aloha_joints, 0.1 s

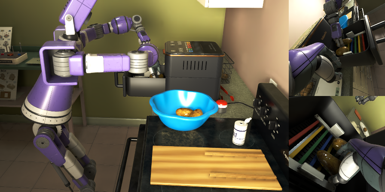R joints 107 3 -95 79 75 -53 0, 510 163 100, 22 -15 -96, 24 97 -10, 57, tips 15 10 125, 24 83 126, 6 83 126, -10 40 66. L joints 106 72 -76 67 125 -87 -78, 481 422 206, 10 -7 -99, -28 95 -9, 17, tips 15 -31 124, 24 -63 125, 7 -63 125, -10 -40 66. Torso joints 486. Base. Camera 207 -1348 693, 14 90 -41, 99 -15 0
[1.852, 1.261, -1.334, 1.167, 2.190, -1.512, -1.365, 0.18, 0.015, -0.031, 0.124, 0.024, -0.063, 0.125, 0.007, -0.063, 0.125, -0.010, -0.040, 0.066, 1.865, 0.059, -1.660, 1.374, 1.311, -0.925, -0.008, 0.60, 0.015, 0.010, 0.125, 0.024, 0.083, 0.126, 0.006, 0.083, 0.126, -0.010, 0.040, 0.066, 0.486, 0.000, 0.000, 0.000]

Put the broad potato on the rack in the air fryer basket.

[1.852, 1.262, -1.334, 1.168, 2.190, -1.512, -1.365, 0.18, 0.014, -0.030, 0.124, 0.024, -0.063, 0.125, 0.007, -0.063, 0.125, -0.010, -0.041, 0.065, 1.891, 0.065, -1.638, 1.392, 1.329, -0.954, -0.005, 0.60, 0.015, 0.010, 0.125, 0.024, 0.082, 0.126, 0.006, 0.082, 0.126, -0.010, 0.040, 0.066, 0.486, 0.000, 0.000, 0.000]
